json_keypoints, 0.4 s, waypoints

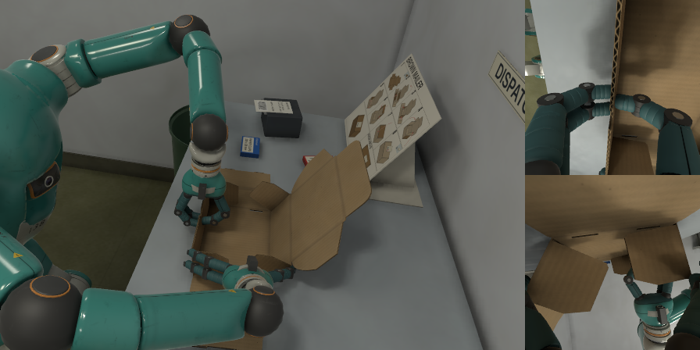R 577 -107 851, -17 86 -48, -99 -13 12, 126, tips 0 -103 125, 12 102 129, -12 99 131. L 479 5 839, -3 -1 -100, 100 3 -3, 0, tips 0 10 129, 12 -5 130, -12 -5 130. Base. Camera 579 -760 1537, 2 81 -58, 99 6 12
{"right": {"points": [597.6, -210.0, 908.7, 649.3, -97.5, 842.5, 505.4, -116.2, 859.3], "thumb": [0.0, -102.6, 125.1], "index": [11.5, 102.0, 128.7], "middle": [-11.5, 98.7, 130.9]}, "left": {"points": [482.8, 5.8, 959.2, 489.1, 5.2, 839.0, 469.1, 4.6, 839.6], "thumb": [0.0, 9.7, 128.6], "index": [11.5, -5.2, 130.0], "middle": [-11.5, -5.5, 130.1]}, "base": [0.0, 0.0, 0.000]}

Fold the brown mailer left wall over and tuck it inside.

{"right": {"points": [557.1, -198.7, 904.0, 629.6, -94.6, 843.5, 483.6, -95.9, 842.6], "thumb": [0.0, -101.6, 125.5], "index": [11.5, 102.8, 128.0], "middle": [-11.5, 101.9, 128.1]}, "left": {"points": [483.7, 5.8, 958.3, 489.5, 5.0, 838.0, 469.4, 4.3, 838.7], "thumb": [0.0, -2.3, 122.6], "index": [11.5, 7.4, 121.8], "middle": [-11.5, 7.7, 121.3]}, "base": [-0.1, 0.0, 0.000]}
